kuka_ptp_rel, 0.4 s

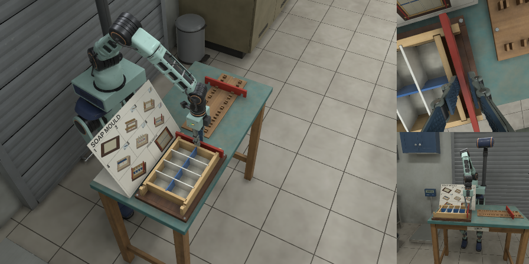R joints 17 38 27 105 -23 42 14, 514 36 90, 0 2 -100, -15 99 2, 23. Torso joints 389. Base. Camera 1171 -824 1395, -40 52 -76, 80 60 -1

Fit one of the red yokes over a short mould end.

PTP_REL {A1 0.63, A2 -1.46, A3 0.65, A4 0.14, A5 0.81, A6 1.18, A7 -0.64}
